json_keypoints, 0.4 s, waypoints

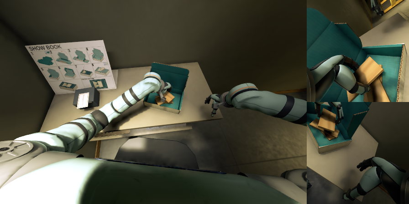R 364 -263 111, -26 -1 -97, 96 7 -26, 73, tips 13 -4 104, 18 82 106, 3 82 105. L 457 -29 75, 0 0 -100, -76 65 0, 50, tips 13 -8 104, 18 -70 105, 4 -71 105. Base. Head 6 56. Camera 110 5 603, 47 5 -88, 10 -100 -1
{"right": {"points": [395.1, -261.3, 226.5, 319.6, -266.2, 122.4, 409.1, -259.8, 98.7], "thumb": [12.8, -3.5, 104.5], "index": [18.0, 81.9, 105.5], "middle": [3.3, 81.8, 105.1]}, "left": {"points": [456.8, -29.3, 194.5, 430.2, -6.2, 74.6, 483.0, -52.0, 74.4], "thumb": [13.1, -8.0, 104.4], "index": [17.7, -70.2, 105.3], "middle": [3.6, -70.8, 105.1]}, "base": [0.0, 0.0, 0.000], "head": [0.097, 0.982]}

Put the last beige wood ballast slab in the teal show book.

{"right": {"points": [395.0, -261.2, 226.5, 319.6, -266.3, 122.4, 409.1, -259.9, 98.7], "thumb": [12.8, -3.2, 104.5], "middle": [3.4, 82.0, 105.1]}, "left": {"points": [456.8, -29.5, 157.1, 436.1, -11.5, 37.1, 477.7, -47.4, 37.1], "thumb": [15.1, -23.0, 102.9], "index": [16.7, -59.7, 104.3], "middle": [3.6, -64.4, 104.1]}, "base": [0.0, 0.1, 0.000]}
